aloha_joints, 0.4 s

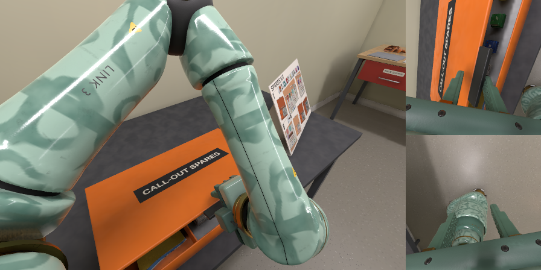R joints 132 57 -126 140 -109 85 -114, 336 -227 167, 0 1 -100, -24 -97 -1, 60. L joints 130 3 -128 128 126 -105 125, 376 158 160, 32 60 -73, -24 -70 -68, 35. Torso joints 292. Base. Head 36 38. Camera 155 50 540, 64 46 -61, 58 -81 0
[2.274, 0.048, -2.235, 2.228, 2.206, -1.833, 2.175, 0.31, 2.310, 0.992, -2.195, 2.451, -1.894, 1.489, -1.988, 0.54, 0.292, 0.000, 0.000, 0.000, 0.620, 0.659]

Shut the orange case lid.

[2.152, -0.062, -2.303, 2.160, 2.139, -1.829, 2.256, 0.31, 2.309, 0.991, -2.194, 2.452, -1.894, 1.489, -1.987, 0.54, 0.292, 0.000, 0.000, 0.000, 0.619, 0.658]
